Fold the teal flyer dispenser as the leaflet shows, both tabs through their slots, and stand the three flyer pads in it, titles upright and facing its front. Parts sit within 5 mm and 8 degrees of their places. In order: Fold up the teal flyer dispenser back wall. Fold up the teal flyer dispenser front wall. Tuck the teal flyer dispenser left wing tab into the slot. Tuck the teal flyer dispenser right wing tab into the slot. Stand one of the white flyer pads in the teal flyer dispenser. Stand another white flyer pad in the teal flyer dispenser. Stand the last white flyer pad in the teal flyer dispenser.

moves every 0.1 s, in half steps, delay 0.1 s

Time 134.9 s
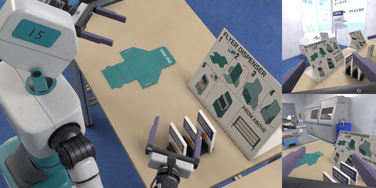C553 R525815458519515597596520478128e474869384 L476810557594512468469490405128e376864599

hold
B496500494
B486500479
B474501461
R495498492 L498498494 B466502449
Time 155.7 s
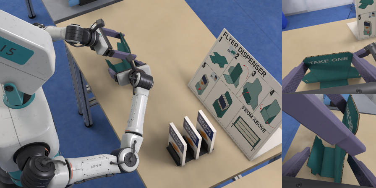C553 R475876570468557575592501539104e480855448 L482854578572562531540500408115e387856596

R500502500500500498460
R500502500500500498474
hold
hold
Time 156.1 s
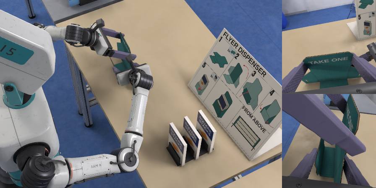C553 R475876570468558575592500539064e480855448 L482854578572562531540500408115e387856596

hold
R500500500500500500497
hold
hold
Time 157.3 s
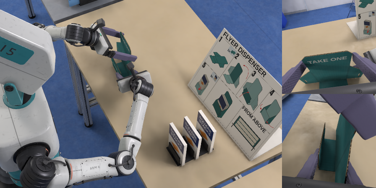C553 R476888571468557576592500539048e477860448 L482855578572562531540500408128e387856597

R500500502500500500497 L476502498500528498500
R500498500500500500497 L472504500500534500500
L471510508500536500500
L471518516498536500500
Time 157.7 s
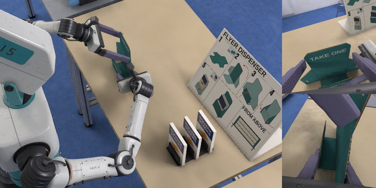C553 R476889571468558575592500539046e477860448 L477855578576562516520500402128e371852600

L472526526498538502500e400448501
L474528532500538502500e423464494
L474530532500536502500e449494488
R500502500 L472530534500536502500
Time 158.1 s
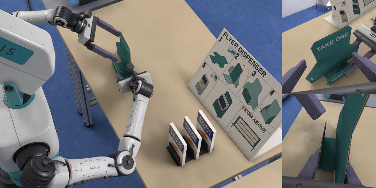C553 R476888571468558575592500539045e477860448 L471860583577563493492500400128e349842601

R500506500 L470532534502538502500
R500510500 L470532532502538502500
R500512500 L472532530500536502500
R500516500 L474532530500536502500
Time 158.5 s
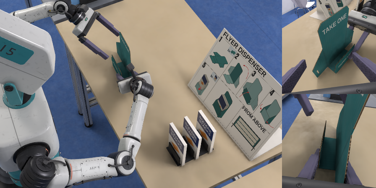C553 R476889571468557576592500539045e477860448 L465867591572564472464500407128e346846598

L478534524500538500500
L483534517500538500500
L487534515500536500500
L489534513500536498500
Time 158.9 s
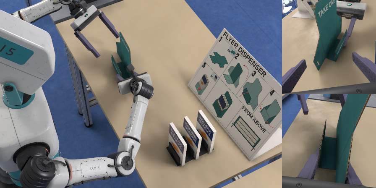C553 R476890571468557576592500539046e477861448 L460874596561564452439499421128e352848599

L491536509498536498500
L491536509498536500500
L490536505500536500500
L492536499500534498500
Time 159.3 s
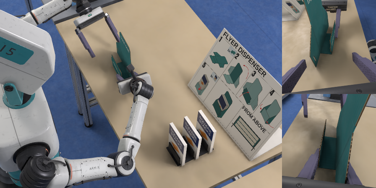C553 R476890571468557576592500539046e477861448 L457881598546562436419499441128e365852600

L495534490500528500500
L499528484502522500500
L501516488502512500500
hold
